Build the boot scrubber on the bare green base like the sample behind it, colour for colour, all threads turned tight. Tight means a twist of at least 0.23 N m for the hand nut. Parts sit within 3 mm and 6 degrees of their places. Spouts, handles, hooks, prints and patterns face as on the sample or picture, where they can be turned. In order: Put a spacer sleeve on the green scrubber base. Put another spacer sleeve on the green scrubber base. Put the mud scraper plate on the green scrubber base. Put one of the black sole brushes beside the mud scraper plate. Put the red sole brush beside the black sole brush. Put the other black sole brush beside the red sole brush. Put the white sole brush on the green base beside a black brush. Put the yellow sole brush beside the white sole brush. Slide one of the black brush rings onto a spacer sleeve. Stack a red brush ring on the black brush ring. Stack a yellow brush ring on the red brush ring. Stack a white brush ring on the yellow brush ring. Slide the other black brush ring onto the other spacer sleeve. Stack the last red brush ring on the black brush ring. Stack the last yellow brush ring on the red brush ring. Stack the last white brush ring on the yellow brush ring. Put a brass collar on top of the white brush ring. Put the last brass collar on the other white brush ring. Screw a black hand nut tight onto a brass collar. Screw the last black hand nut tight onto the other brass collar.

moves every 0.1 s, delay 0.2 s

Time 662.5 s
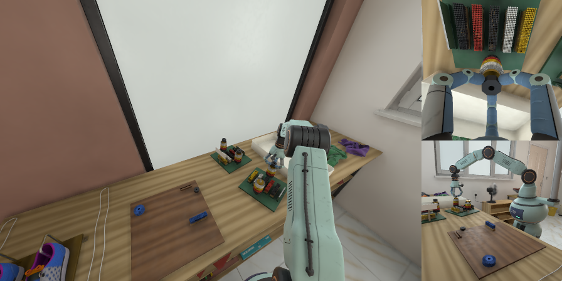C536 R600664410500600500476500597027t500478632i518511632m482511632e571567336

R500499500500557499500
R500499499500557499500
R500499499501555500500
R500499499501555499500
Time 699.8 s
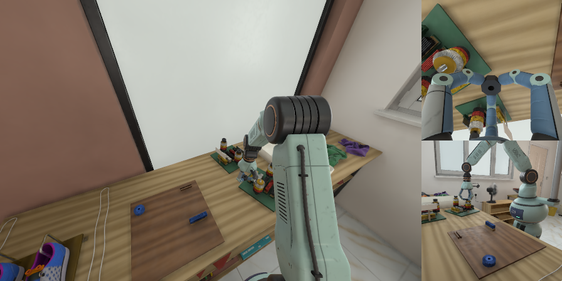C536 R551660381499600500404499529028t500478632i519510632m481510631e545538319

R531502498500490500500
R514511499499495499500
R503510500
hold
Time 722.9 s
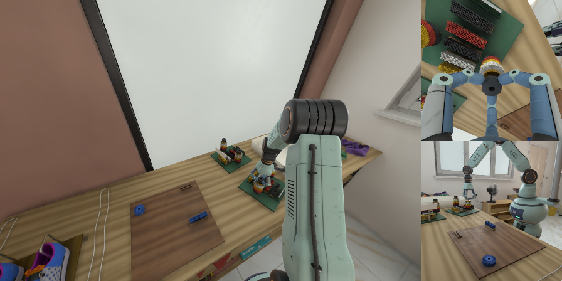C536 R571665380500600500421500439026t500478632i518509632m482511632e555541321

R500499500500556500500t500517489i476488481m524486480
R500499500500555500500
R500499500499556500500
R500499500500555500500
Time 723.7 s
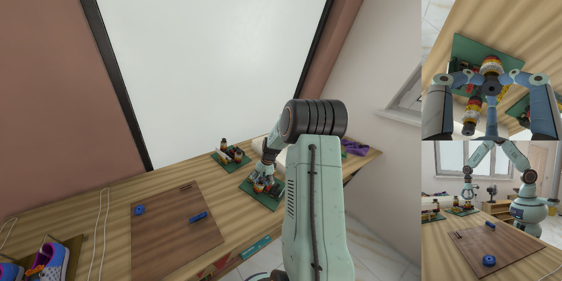C536 R571665380500600500447500585026t500478632i518509632m482510632e555541321

R500499500500554500500
R500499500500555500500
R500499500499555499500
R500499500499556499500
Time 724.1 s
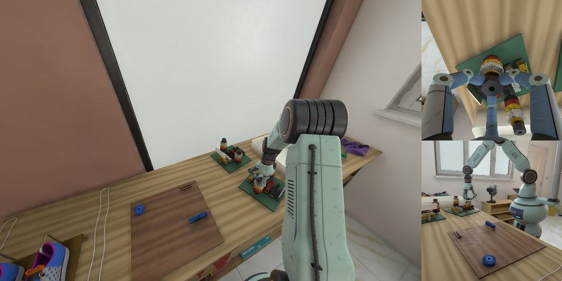C536 R571665380500600500527500596026t500478632i518509632m482510632e555541321

R500499500500555500500
R501499500500555500500
R500499500500556499500
R500499500500556499500
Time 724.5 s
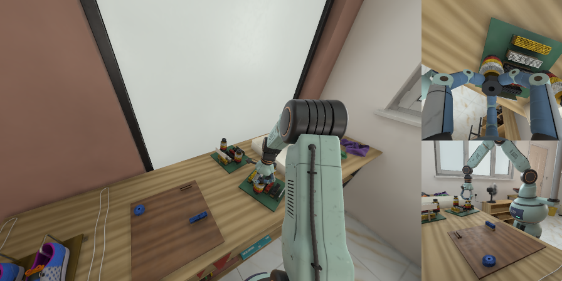C536 R571665380500600500589500545026t500478632i518509631m482510632e555542321

R500499500500556499500
R500499500500555499500i476490481
R500499500500556500500
R500499500500556500500
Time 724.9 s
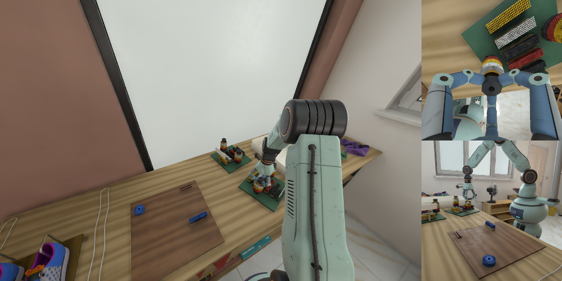C536 R571665380500600500593500464026t500478632i518509631m482511632e555542321

R500499500499555499500
R500499500499556499500
R500499500500553499500t500513492i481491487m519489486
R500499499500533500500t500504497i493496496m508496496
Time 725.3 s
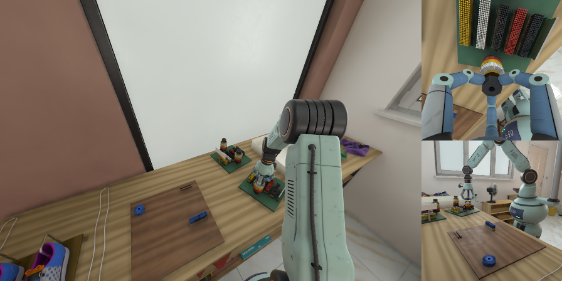C536 R571665380500600500536500407026t500479631i518510631m482510632e555542321

R500499500500512500500t500499500i501500500m499500500
R500499500500501500500t500497500i502501500m498501500
R500499500500493500500t500495500i503502500m496502500
R500500500500474500500t500495501i504503500m496502500
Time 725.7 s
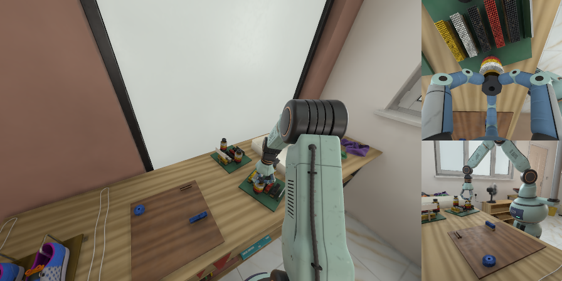C536 R571665380500600500496500400029t500477632i519511632m480511633e555542321

R500500500500455500500i504503500m496502500
R500500500500446501500t500499501m498501500
R500500500500446501500i501501500m500501500
R500500500500445501500t500501500
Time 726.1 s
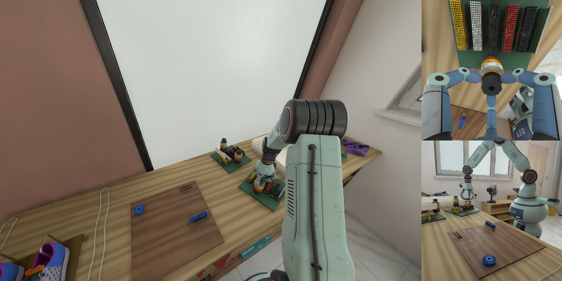C536 R571665380500600500542500409039t500472633i523513632m476513633e555541321

R500500500500445500500
R500500500500446500500
R500500499500446501500
R500500500500445501500
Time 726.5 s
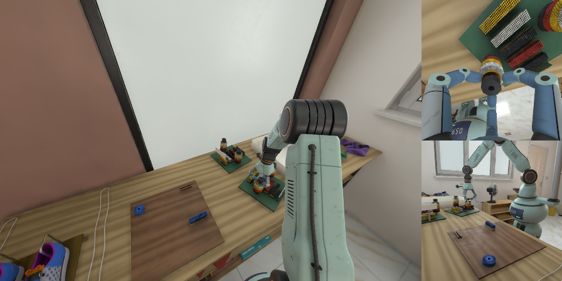C536 R571665380500600500595500469039t500472633i524514632m476514633e555542321

R500500500500445501500
R500500500500446501500
R500500500500445501500
R500500500500444501500
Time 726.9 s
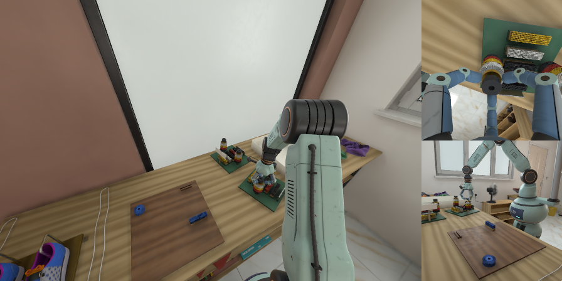C536 R571665380500600500588500548039t500472633i524514632m476514633e555541321

R500500500500446500500
R500500500501445500500
R500500500500445501500
R500500500500446501500
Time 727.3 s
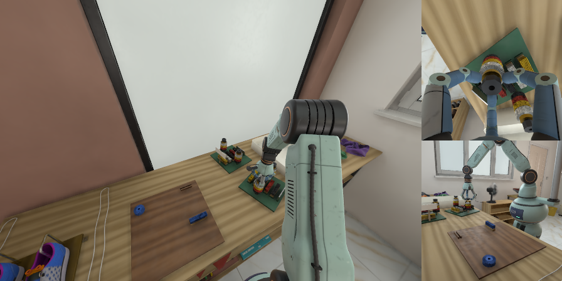C536 R571665380500600500523500597039t500472633i524514632m476514633e555541321

R500500500500445501500
R500500500500446500500
R500500500500445500500
R500500500500446500500
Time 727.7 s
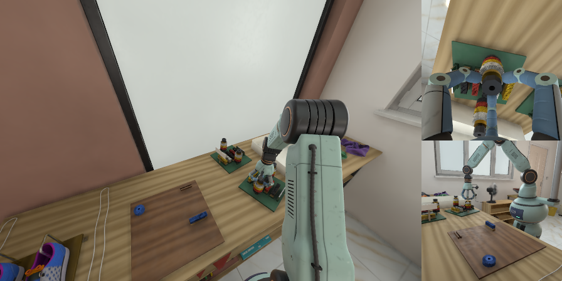C536 R571665380500600500444500583039t500472633i524514632m476514633e555541321

R500500500500446501500
R500500500500445501500
R500500500500444500500
R500500500500445500500
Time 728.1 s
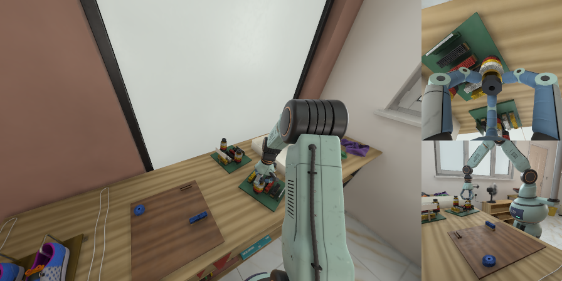C536 R571665380500600500401500516039t500472633i524514632m476514633e555541321

R500500500500445501500
R500500500500446501500
R500500500501449501500t500505500i496498500m504497500
R500500500501466500500
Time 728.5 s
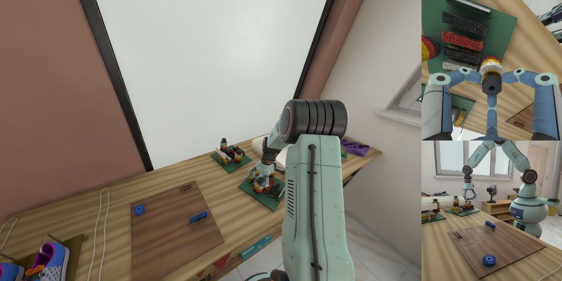C536 R571665380500600500421500438039t500472633i524514632m476514633e555542321

R500500500500486500500i496498500m504497500
R500500500500496500500t500503500i496497501m501500500
R500500500t500498500
Rt500502498i496497498m506497497
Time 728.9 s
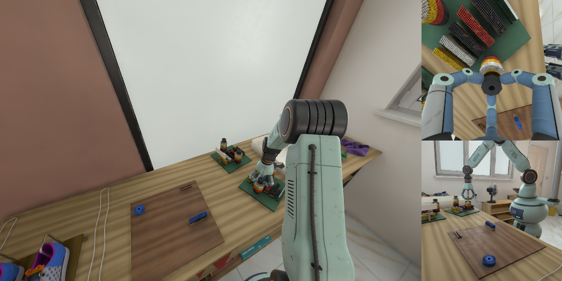C536 R571665380500600500453500412031t500477633i520512632m479512633e555541321

Rt500509494i487492490m516491490
R500500501500504500500t500510494i486492490m516491490
R500500501500523500500
R500499501500544500500t500510494i485491489m515490489
R501499500500554499500t500512493i482490487m517489487
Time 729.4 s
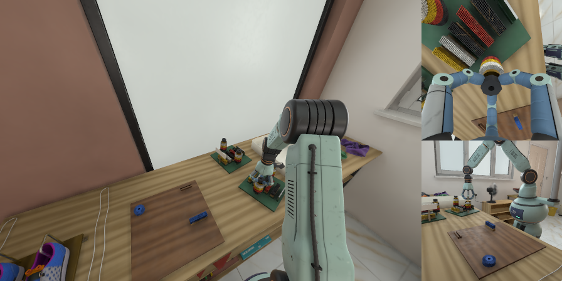C536 R571665380500600500451500413027t500478631i518510632m482511632e555541321

R501499500500554499500t500514491i480489484m520487484
R501499500500556500500t500515490i479488482m522486482
R501499500500556500500t500516490i478487482m523486481
R501499500499556500500
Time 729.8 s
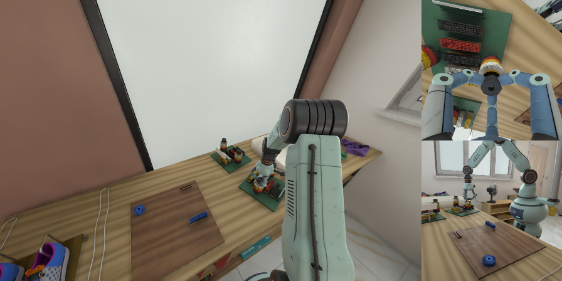C536 R571665380500600500406500467026t500479631i518510632m482511632e555541321

R501499500499556500500t500516490m522486481
R501499500500556499500
R501499500500555499500
R501499500500555500500
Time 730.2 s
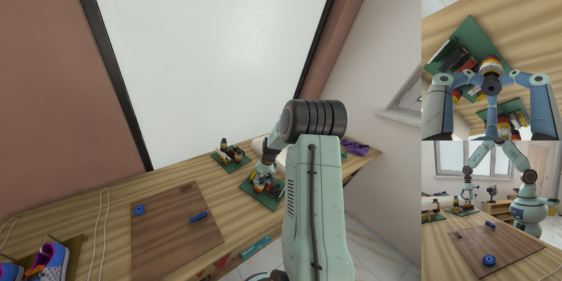C536 R571665380500600500413500549026t500479631i518510631m483511631e555542321

R501499499500555500500
R500499499500555500500
R500499499500555500500
R500499499500555500500
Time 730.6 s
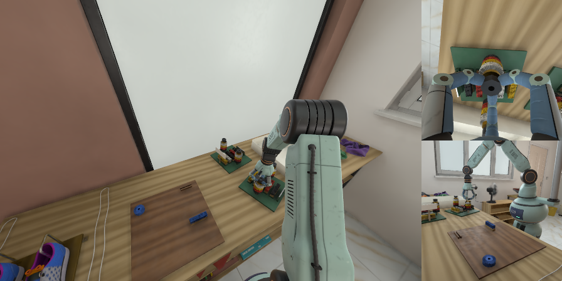C536 R571665380500600500477500597026t500479631i518510631m483511631e555542321

R500499499499555499500
R500499499499555499500
R500499499500555500500
R500499500501556500500
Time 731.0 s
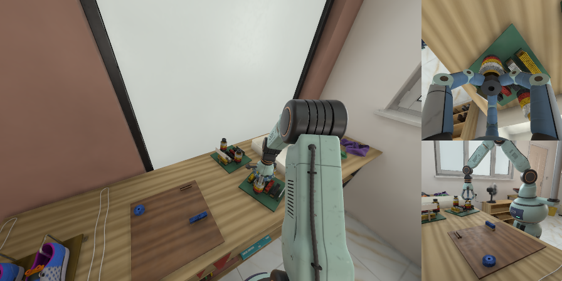C536 R571665380500600500556500583026t500479631i518510631m483511631e555542321

R500499500500556499500
R499499500500555499500
R499499500500556499500
R500499500500556499500
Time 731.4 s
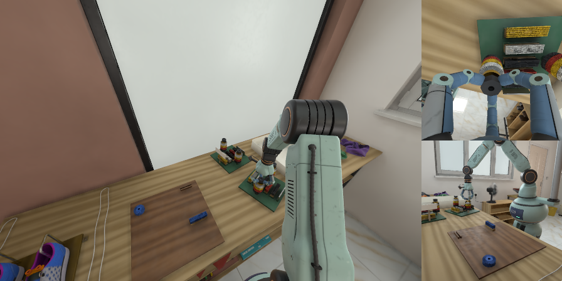C536 R571665380500600500599500515026t500479631i518510631m483511631e555542321

R500499500500555500500
R500499500500555500500t500516489m521485481
R500499500500556499500
R500499501499555499500
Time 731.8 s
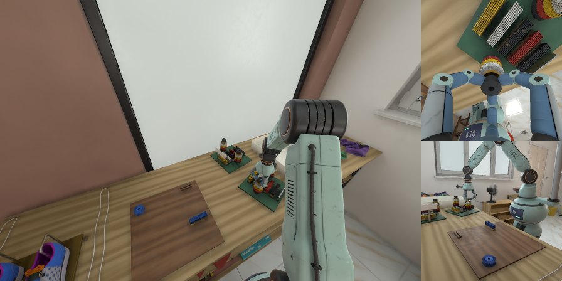C536 R571665380500600500577500437026t500479631i518510631m483511631e555542321

R500499501499552500500t500513492i483490488m517488487
R500499501500534500500t500504498i494496497m507495497
R500499501500514499500t500499500i501500500m500500501
R500499501500501500500t500497500i502501500m498501500
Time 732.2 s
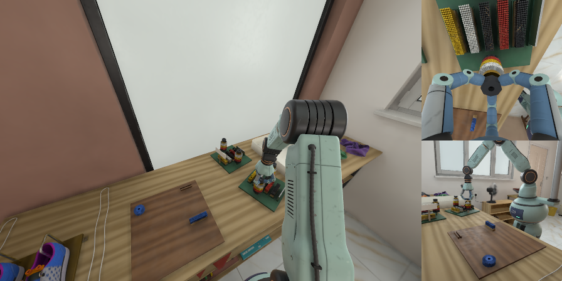C536 R571665380500600500508500400026t500479631i517511631m482511631e555542321

R500500501500493500500t500495500i503502499m497502499
R500500500500474500500i502501499
R500500500500455500500t500498500
R500500500500447501500i501500500
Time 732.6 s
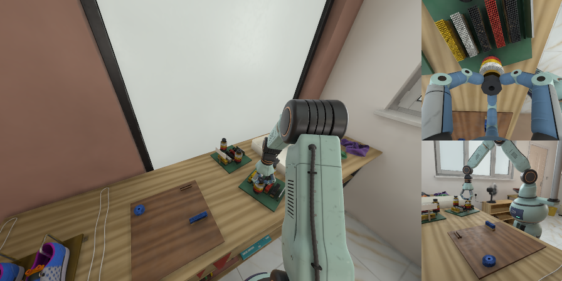C536 R571665380500600500500500400032t500475631i520513632m479513633e555542321

R500500500500445501500i502500500m499500500
R500500499500445500500t500500501i502501501m498500501
R500500499500446500500
R500500500500445501500t500499501
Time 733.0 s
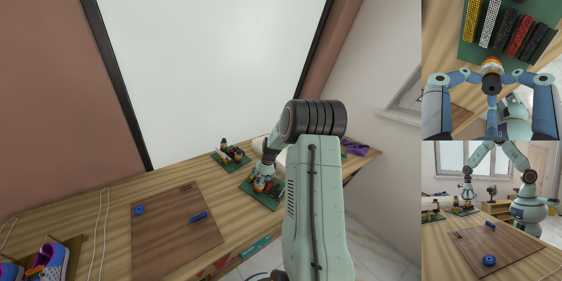C536 R571665380500600500567500426036t500473631i522513631m478513632e555542321

R500500501500445501500
R500500500500445501500i501500500
R500500500500446500500
R500500500500446500500
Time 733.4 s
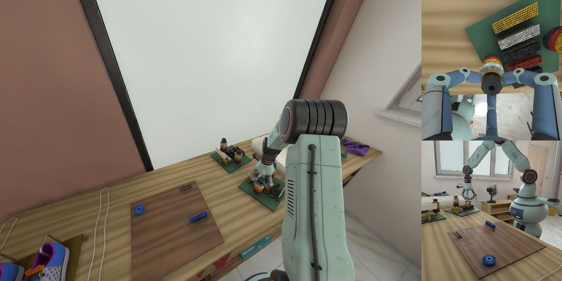C536 R571665380500600500600500499038t500473633i523514632m477513633e555542321

R500500500500444501500
R500500500500445501500
R500500500500445501500
R500500500500445500500
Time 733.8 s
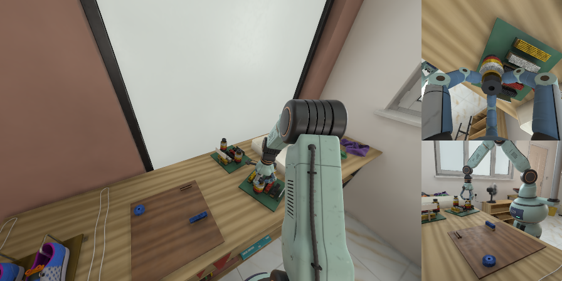C536 R571665380500600500569500572039t500472633i524514632m477513633e555542321

R500500500500445500500
R500500500500444501500
R500500500500444501500
R500500500500446500500
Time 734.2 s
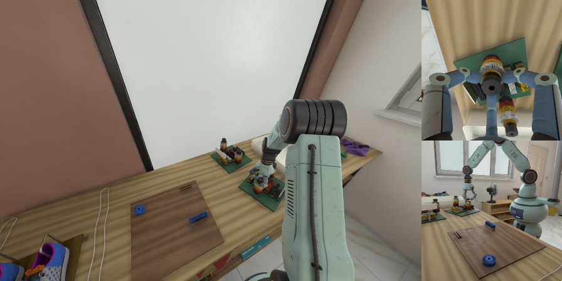C536 R571665380500600500494500600039t500472633i524514632m477513633e555542321

R500500500500446500500
R500500500500446501500
R500500500500446501500
R500500500500444500500
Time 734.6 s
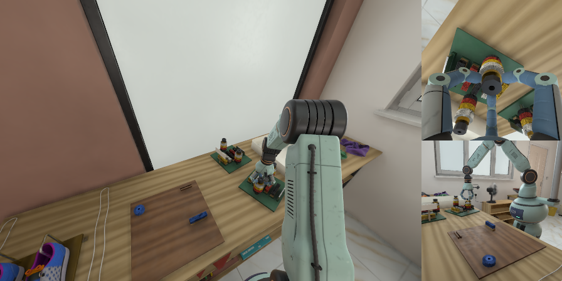C536 R571665380500600500421500562039t500472633i524514632m477513633e555542321

R500500500500445500500
R500500500500445501500
R500500500500444501500
R500500500500445501500
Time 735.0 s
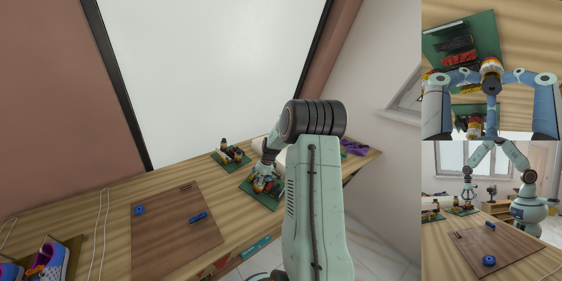C536 R571665380500600500401500486039t500472633i524514632m477513633e555542321

R500500500501449500500t500505500i496498500m504498500
R500500500501467500500
R500500500500486500500t500505500i496498500m504498500
R500500500t500503500i496498500m504498500
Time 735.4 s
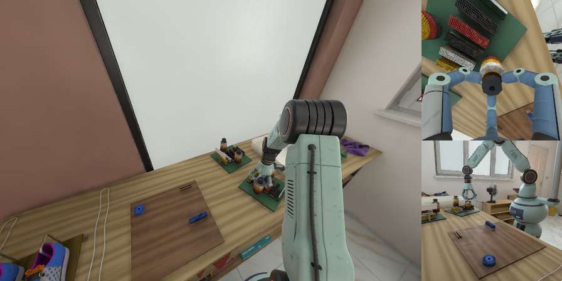C536 R571665380500600500442500418037t500473633i523513632m477513633e555542321

R500500500500499500500t500498500i496498500m501500500
Rt500502498i495497497m506497497
Rt500510493i486492490m515491489
R500500500500504500500t500512493i485491489m517490488
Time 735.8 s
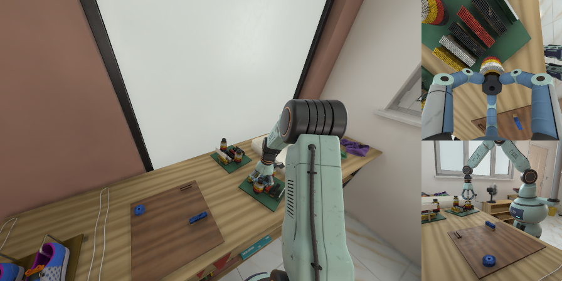C536 R571665380500600500453500411030t500477633i520512633m480511633e555542321

R500500500500523500500i485491489
R500499500500544500500t500511494i484491489m517490488
R500499500500554499500t500512493i482491488m518489487
R500499500500555499500t500514491i480490485m520488484
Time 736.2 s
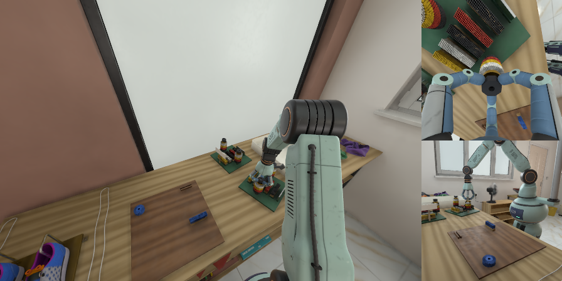C536 R571665380500600500442500419027t500478631i519510631m482511632e555542321

R500499500500556500500t500516490i478489483m522487482
R500499500500556500500i477489482m523486481
R500499501500555500500t500516490
R500499501500556499500
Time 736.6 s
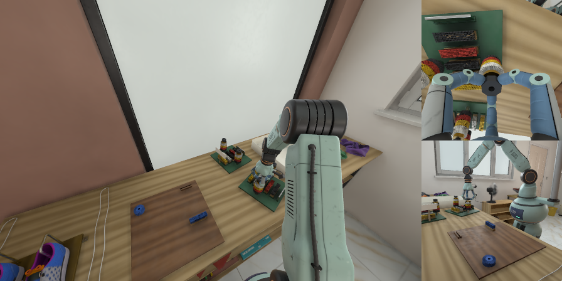C536 R571665380500600500401500488026t500479631i518509631m482510631e555542321

R500499500499555499500
R500499500499556500500
R501499500500556500500
R501499500500556499500
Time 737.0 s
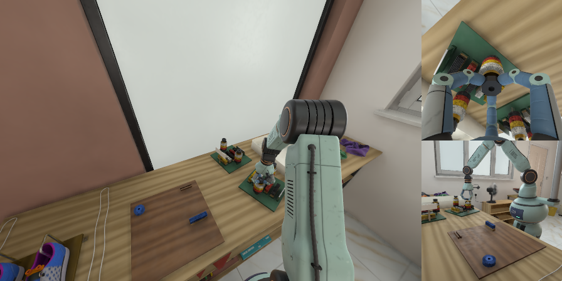C536 R571665380500600500424500565026t500479631i518509631m482510631e555542321

R500499500500555499500
R500499500500554500500
R501499500500555500500
R501499500500556500500
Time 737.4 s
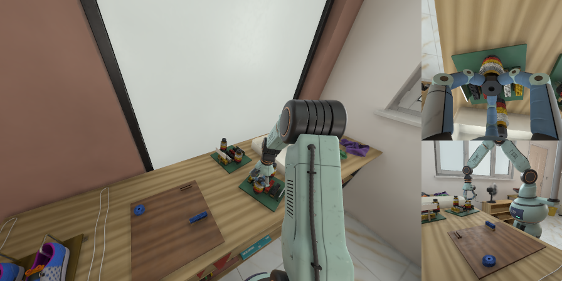C536 R571666380501600500497500600026t500479631i518509631m482510631e555542321

R500499500500555500500t500514491i478492485m519486484
R500499500500555499500i479493485
R500499500500555499500i478493485
R500499500500553500500t500516490i475492482m521484481
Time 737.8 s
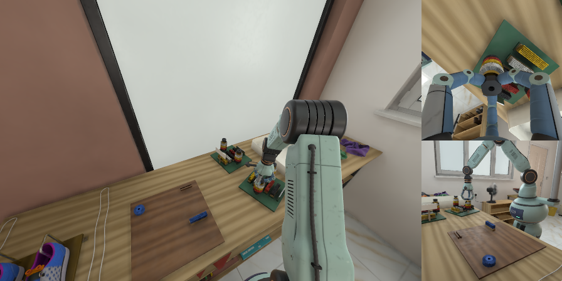C536 R571666380500600500572500569026t500479631i519508631m483511631e555542321

R500499500500541500500i475493482m520483481
R500500500500487500500
Ri473496482m518481482
hold
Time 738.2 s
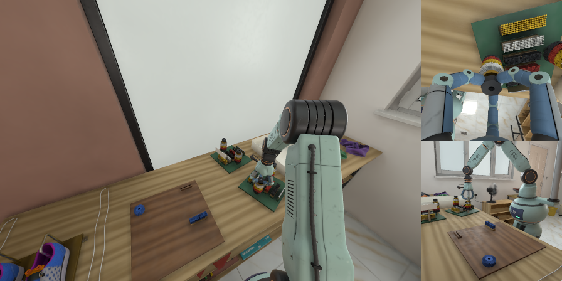C536 R571666380500600500600500504025t500479631i521506631m485513631e555542321

Ri477492483m522485481
hold
R500500499500506500500
R500500499500524500500
